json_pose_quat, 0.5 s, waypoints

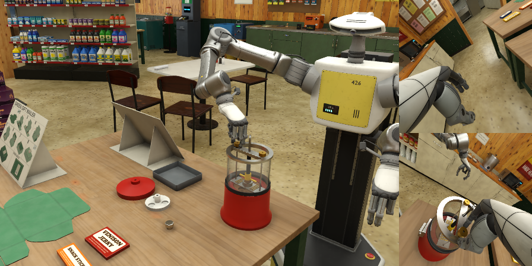R 582 -225 292, 0 0 -100, 34 94 0, 14, tips 15 29 134, 17 73 135, 6 47 80, -11 43 71. L 600 272 204, 0 0 -100, -98 -17 0, 56, tips 13 -15 134, 26 -87 135, 7 -87 135, -11 -43 72. Base. Camera 1569 411 794, -72 -59 -37, -64 77 0
{"right": {"position": [0.582, -0.225, 0.292], "rotation": [0.001, 0.175, 0.985, 0.000], "gripper": 0.014, "thumb": [0.015, 0.029, 0.134], "index": [0.017, 0.073, 0.135], "middle": [0.006, 0.047, 0.080], "ring": [-0.011, 0.043, 0.071]}, "left": {"position": [0.600, 0.272, 0.204], "rotation": [0.002, -0.766, 0.643, 0.001], "gripper": 0.056, "thumb": [0.013, -0.015, 0.134], "index": [0.026, -0.087, 0.135], "middle": [0.007, -0.087, 0.135], "ring": [-0.011, -0.043, 0.072]}, "base": [0.000, 0.000, 0.000]}

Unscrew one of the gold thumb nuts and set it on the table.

{"right": {"gripper": 0.000, "thumb": [0.015, 0.039, 0.132], "index": [0.017, 0.062, 0.133], "middle": [0.006, 0.047, 0.078], "ring": [-0.011, 0.043, 0.070]}, "left": {"position": [0.599, 0.272, 0.204], "rotation": [0.001, -0.766, 0.643, 0.001], "index": [0.026, -0.086, 0.135], "ring": [-0.011, -0.044, 0.071]}}
